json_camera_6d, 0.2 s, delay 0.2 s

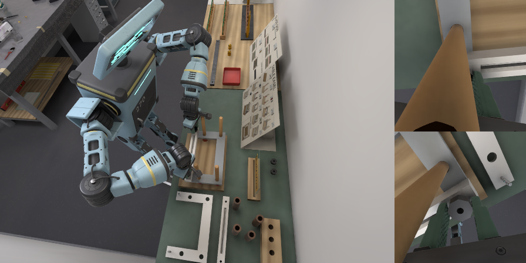R -46 198 994, 10 52 85, -45 79 -43, 31. L -14 -16 1120, 9 52 85, -44 79 -43, 30. Base. Camera 1084, -9 -52 -85
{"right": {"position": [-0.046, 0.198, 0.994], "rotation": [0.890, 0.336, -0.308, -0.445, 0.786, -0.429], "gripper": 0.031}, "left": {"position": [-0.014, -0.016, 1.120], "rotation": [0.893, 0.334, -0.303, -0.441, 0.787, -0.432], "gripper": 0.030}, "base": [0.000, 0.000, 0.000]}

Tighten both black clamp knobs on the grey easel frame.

{"right": {"position": [-0.046, 0.198, 0.994], "rotation": [0.847, 0.404, -0.345, -0.522, 0.753, -0.400], "gripper": 0.046}, "left": {"position": [-0.015, -0.016, 1.120], "rotation": [0.850, 0.403, -0.340, -0.519, 0.754, -0.404], "gripper": 0.040}, "base": [0.000, 0.000, 0.000]}
